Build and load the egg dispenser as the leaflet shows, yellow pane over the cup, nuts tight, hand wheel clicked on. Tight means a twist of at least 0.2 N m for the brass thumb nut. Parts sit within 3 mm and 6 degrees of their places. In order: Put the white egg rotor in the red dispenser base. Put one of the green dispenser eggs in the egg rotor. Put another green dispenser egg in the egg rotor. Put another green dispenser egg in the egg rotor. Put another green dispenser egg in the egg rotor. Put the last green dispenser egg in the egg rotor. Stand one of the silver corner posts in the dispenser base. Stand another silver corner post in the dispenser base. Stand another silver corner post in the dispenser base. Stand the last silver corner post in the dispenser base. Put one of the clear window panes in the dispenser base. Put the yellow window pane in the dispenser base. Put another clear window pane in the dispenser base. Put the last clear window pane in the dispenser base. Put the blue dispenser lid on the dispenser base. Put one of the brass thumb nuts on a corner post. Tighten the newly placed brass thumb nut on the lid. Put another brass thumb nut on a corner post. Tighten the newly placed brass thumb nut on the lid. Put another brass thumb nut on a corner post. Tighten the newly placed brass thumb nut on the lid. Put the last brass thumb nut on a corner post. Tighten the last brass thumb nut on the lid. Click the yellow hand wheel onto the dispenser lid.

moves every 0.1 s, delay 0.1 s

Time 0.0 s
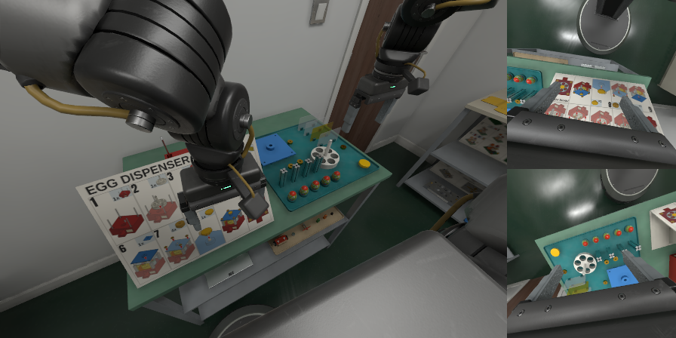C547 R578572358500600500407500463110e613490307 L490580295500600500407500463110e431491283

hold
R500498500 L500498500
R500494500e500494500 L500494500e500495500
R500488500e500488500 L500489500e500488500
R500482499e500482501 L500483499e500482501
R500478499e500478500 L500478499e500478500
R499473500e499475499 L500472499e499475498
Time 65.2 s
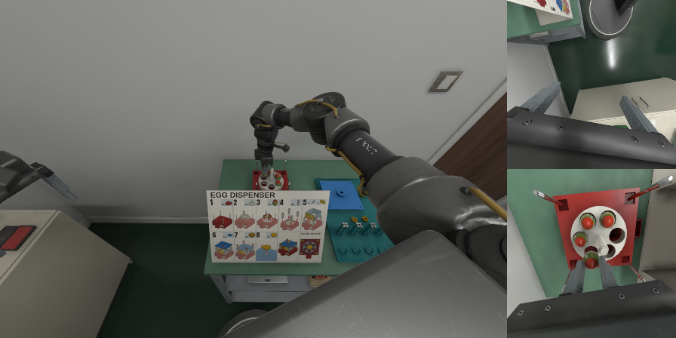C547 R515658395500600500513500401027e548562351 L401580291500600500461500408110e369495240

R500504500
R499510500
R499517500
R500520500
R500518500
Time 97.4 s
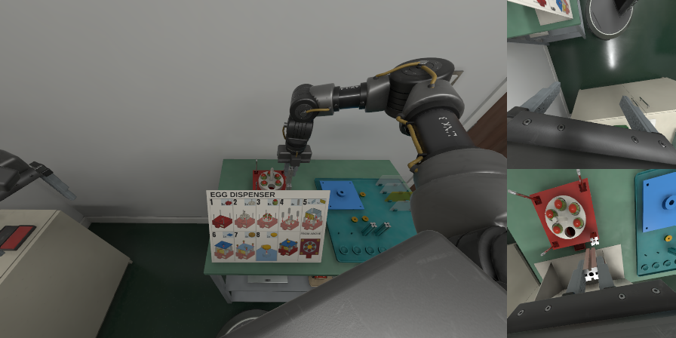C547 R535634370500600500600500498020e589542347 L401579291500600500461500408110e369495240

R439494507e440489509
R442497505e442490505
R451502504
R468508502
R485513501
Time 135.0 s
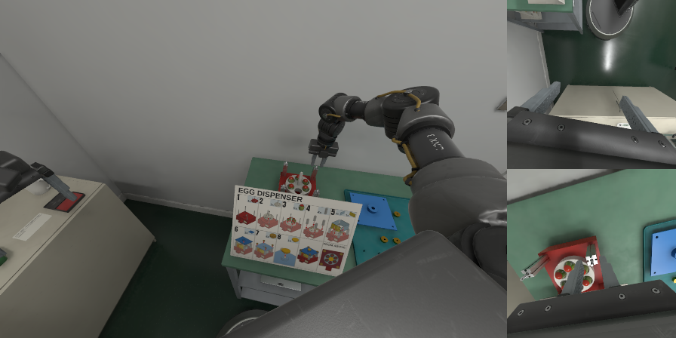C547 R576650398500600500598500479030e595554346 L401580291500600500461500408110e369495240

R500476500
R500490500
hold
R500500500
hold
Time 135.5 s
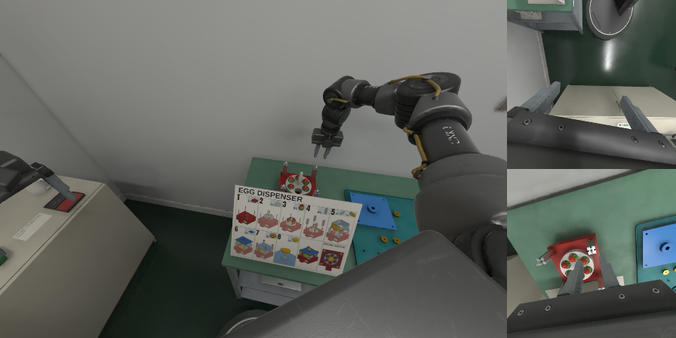C547 R576639399500600500598500479030e597548345 L401580291500600500461500408110e369495240

hold
B500500502
B500500510
B500500521
R498500500e498495501 L499500499 B500500533
Re498495501 B500500543
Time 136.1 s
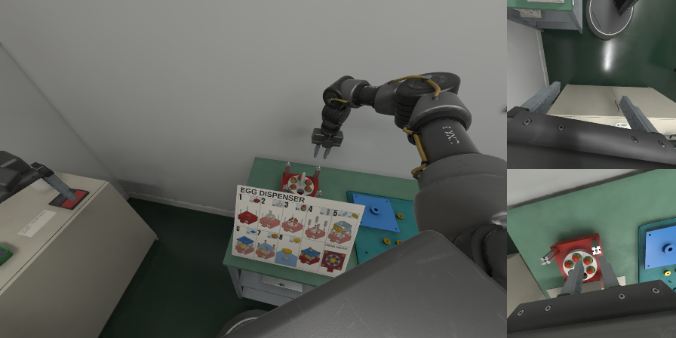C547 R576639398499600500598501479030e596548345 L401580291500600500461500408110e368495240

L497501498 B500500553
R498499499 B500500561
R499499500 B500500569
R499499500 L500499499 B500500574
B500500578
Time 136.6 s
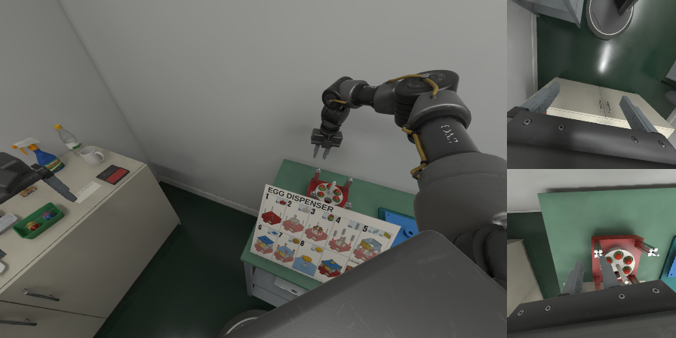C547 R576639399500600500598500479030e596547345 L401580291500600500461500408110e369495240

B500500580
R499499500 B500500582
L500500499 B500500583
B500500581
B500500575
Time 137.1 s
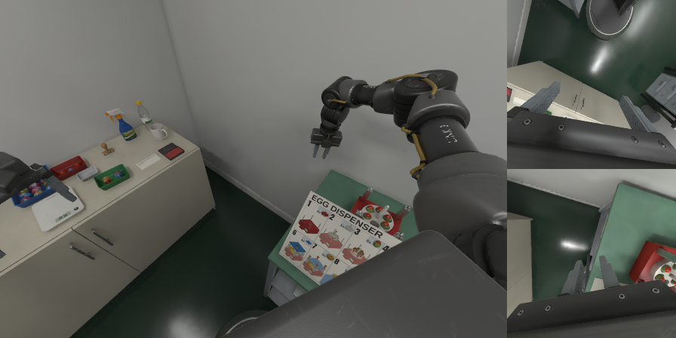C547 R575639399500600500598500479030e595547345 L401580291500600500461500408110e368495239

R501500499 B500500572
B500500564
B500500558
B500500548
R502500500 B500500538
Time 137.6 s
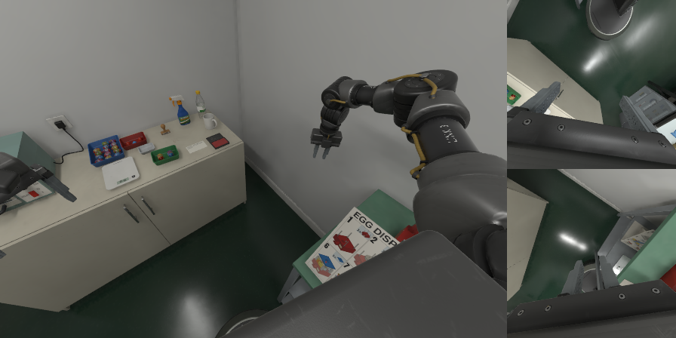C547 R576639399500600500598500479030e595547345 L401580291500600500461500408110e369495240

L501500501 B500500526
R503500499 B500500515
R503500499 L503499501 B498500507
B489500509
B475500519
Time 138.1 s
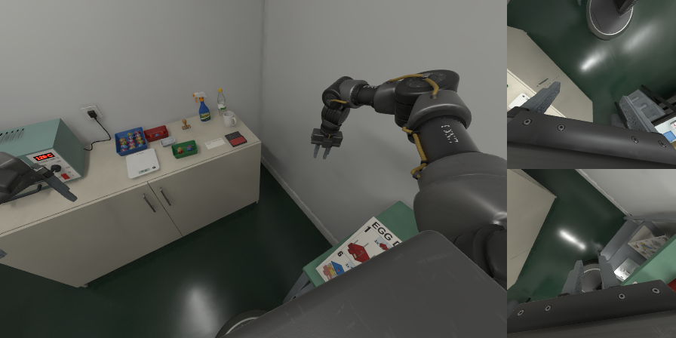C547 R576639398500600500598500479030e596547345 L401580291500600500461500408110e369495240

R499498497 B461499531
L499498491 B450498540
L499498490 B442498546
B438497547
R501500500 B439497547
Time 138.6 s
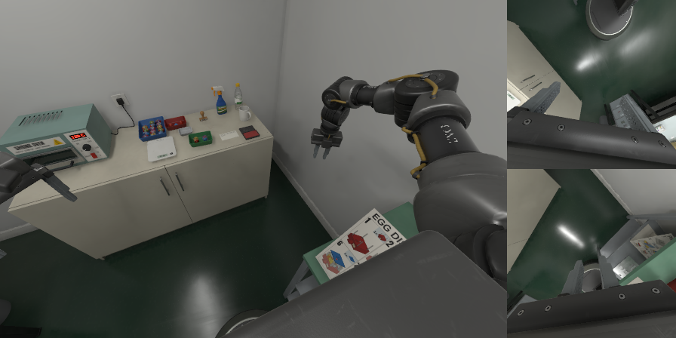C547 R576639399500600500598500479030e596547345 L401580291500600500461500408110e369495240

B447498541
B456499532
R501503504 B469499523
B484500513
R500502503 L499502505 B496500500
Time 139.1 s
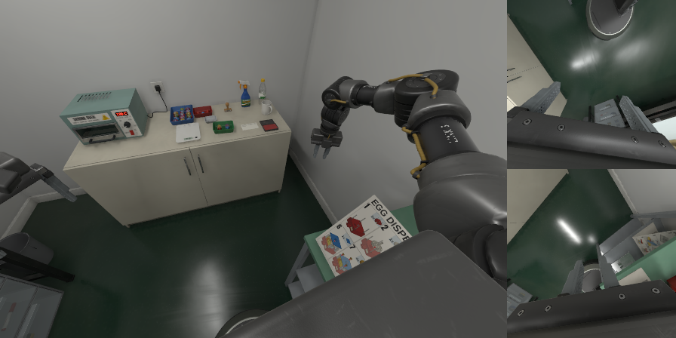C547 R576639399500600500598500479030e595547347 L401580291500600500461500408110e368495241

B501500489
B501500479
R503501500 L502499502 B500500468
B500500458
B500500450
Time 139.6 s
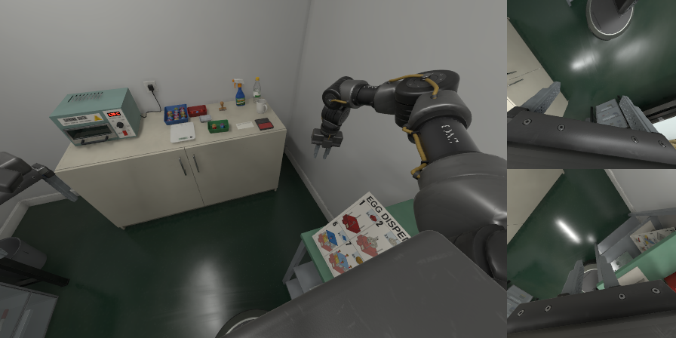C547 R576640398500600500598500479030e599547343 L402581291500600500461500408110e370495241

R501500499 B500500442
R500501501 L500501502 B500500434
B500500428
B500500423
R502500499 B500500420
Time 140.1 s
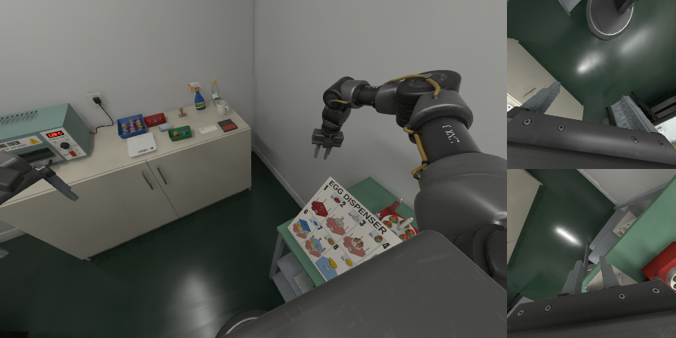C547 R577639398500600500598500479030e597547345 L402580291500600500461500408110e370495240

R502499498 B500500418
B500500416
B500500418
B500500419
L499500500 B500500420
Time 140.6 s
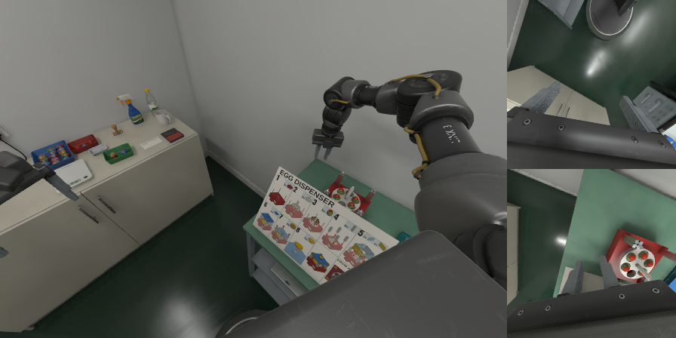C547 R577639398500600500598500479030e596547345 L401580291500600500461500408110e369495240

B500500425
B500500431
B500500438
B500500444
R498499500 B500500453
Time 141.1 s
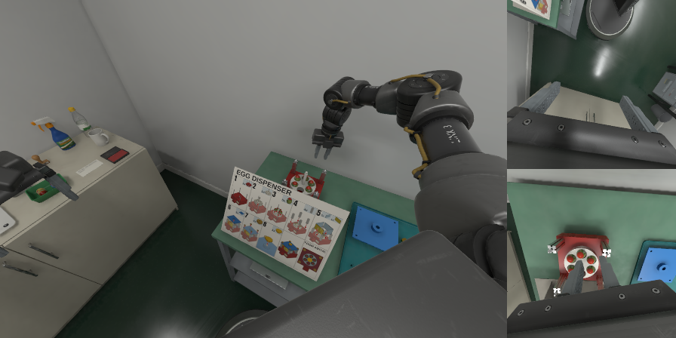C547 R577639398499600500598501479030e596547344 L401580291500600500461500408110e369495240

B500500463
L499500499 B500500473
R498500500 B500500483
R497499500 L498500498 B500500493
R497499500
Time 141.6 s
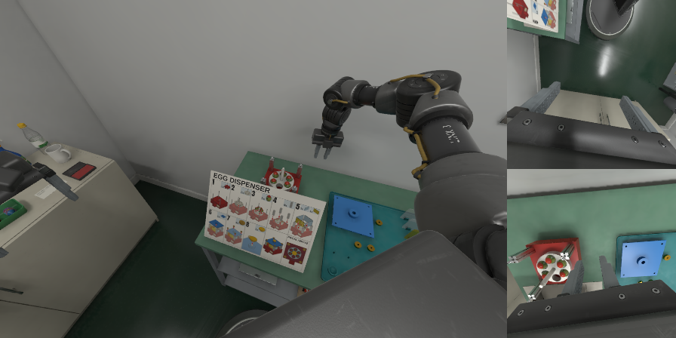C547 R577639398499600500598501479030e596547345 L401580291500600500461500408110e369495240

hold
hold
hold
hold
R504501496500502500490
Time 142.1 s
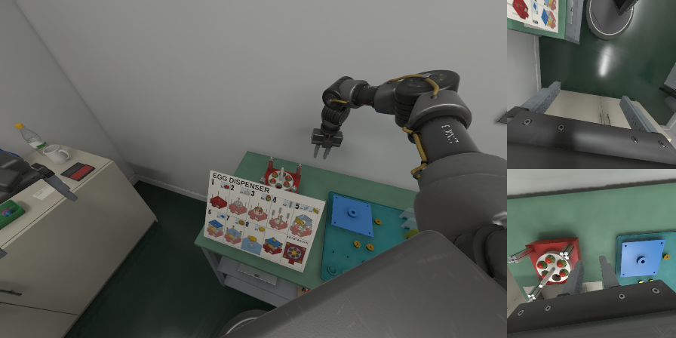C547 R576639399500600500598500479030e596547345 L401580291500600500461500408110e369495240

R509502492500505500500
R518504484500509500500
R527506476500514500500
R535508469500517500500
R539509466500519500500
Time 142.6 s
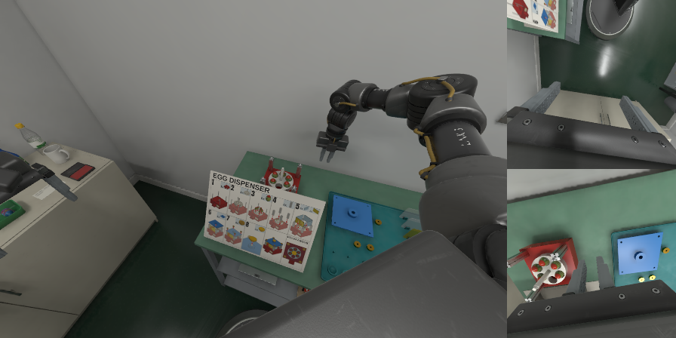C547 R582641393500600500595500469020e605548341 L401580291500600500461500408110e369495240

R540509465500520500500
R539509465500520500500
R538509465500520500500
R538509465499520500500
R538509465499520500500
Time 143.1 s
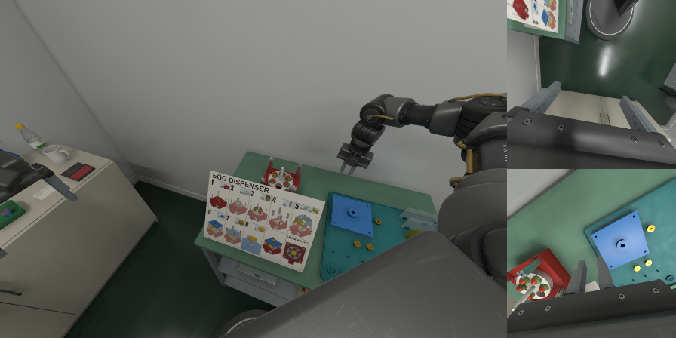C547 R601645376500600501579500439020e625551326 L401580291500600500461500408110e369495240

R539509466500520500500
R539509465500520500500
R539509465500520500500
R539509465500520500500
R539509465500520500500
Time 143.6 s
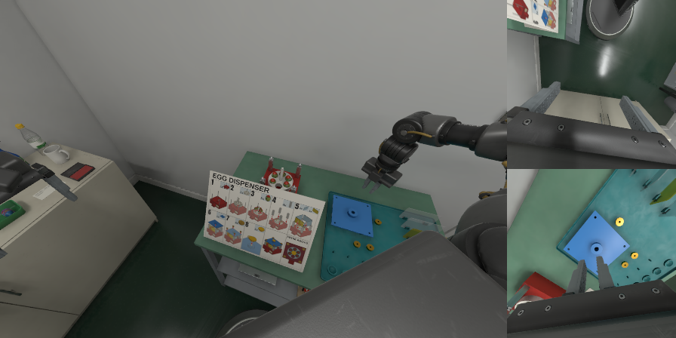C547 R618649361500600500557500418020e640554308 L401580291500600500461500408110e369495240

R538509465500520500500
R538509466500520500500
R539509465500520500500e515503464
R540509465500520500500e513505463
R539509465500520500500e512505465
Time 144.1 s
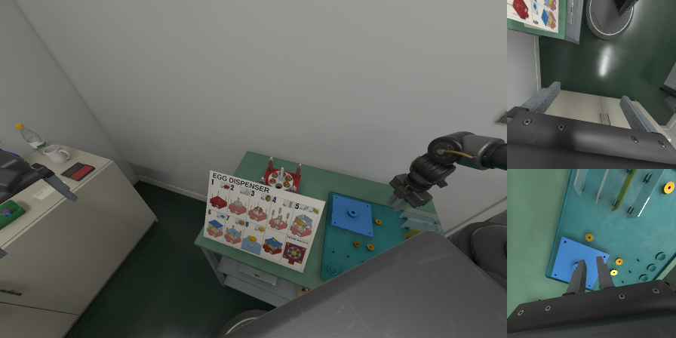C547 R639654342500600500523500403020e649554290 L401580291500600500461500408110e369495240

R539509466500520500500e509503468
R539509465500520500500e508503469
R539509465500520500500e506502469
R538509465500520500500e505502472
R536509468500519500500e503503476
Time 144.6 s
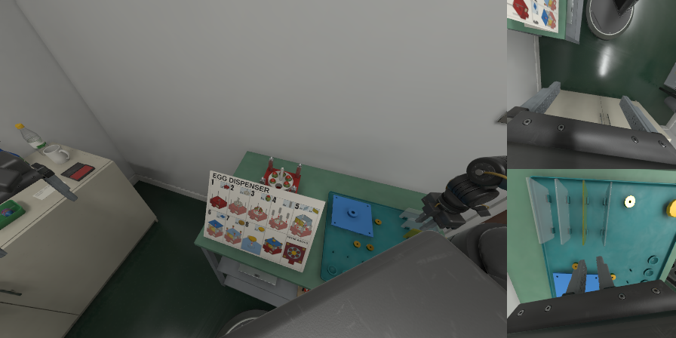C547 R658659325500600500488500401020e653556274 L401580291500600500461500408110e369495240

R530512473500516500500
R520514482500511499500
R511516491500506499500
R505514497
R501509500
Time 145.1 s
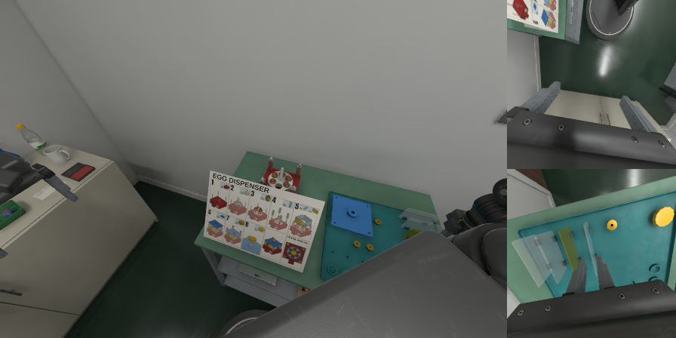C547 R670666313500600500465500406020e654558267 L401580291500600500461500408110e368495240

hold
R500500499
hold
hold
hold
